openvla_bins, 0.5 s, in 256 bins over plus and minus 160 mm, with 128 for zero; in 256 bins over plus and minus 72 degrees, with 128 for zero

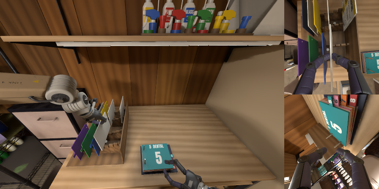R 123 368 481, -67 -6 74, -21 97 -11, 25, tips 0 -20 146, 0 21 147. L -242 164 549, 3 57 82, 100 -4 -1, 0, tips 0 5 145, 0 -8 146. Base. Head -2 32. Camera 1502, 0 -85 -53

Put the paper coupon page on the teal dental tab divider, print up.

121 67 102 93 89 174 48 128 128 128 128 128 128 131 79 95 147 179 104 0 128 128 128 128 128 128 128 128 128 128 128
